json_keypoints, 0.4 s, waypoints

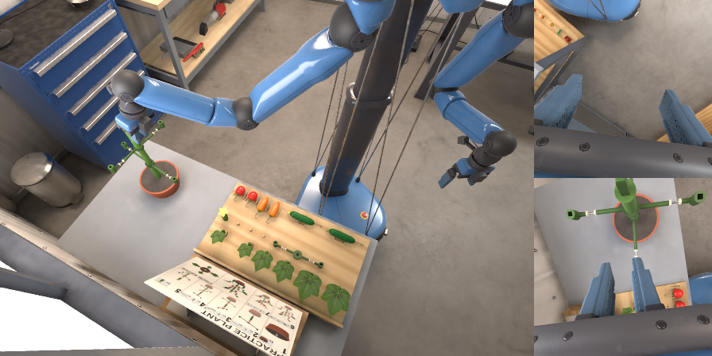R 102 -822 430, -9 -26 -96, -81 58 -8, 24. L 275 216 244, 0 0 -100, 0 100 0, 94. Base. Camera 703 -471 1158, -49 3 -87, 10 100 -2
{"right": {"points": [113.4, -790.5, 545.7, 119.9, -834.5, 432.0, 84.2, -808.7, 428.6]}, "left": {"points": [274.5, 215.6, 364.3, 274.7, 273.0, 244.4, 274.8, 159.0, 244.1]}, "base": [0.0, 0.0, 0.000]}

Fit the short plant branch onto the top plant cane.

{"right": {"points": [167.5, -721.0, 488.7, 179.5, -772.5, 376.7, 129.6, -737.1, 372.0]}, "left": {"points": [274.3, 215.9, 364.2, 274.6, 273.1, 244.3, 274.6, 159.1, 244.1]}, "base": [0.1, 0.1, 0.000]}
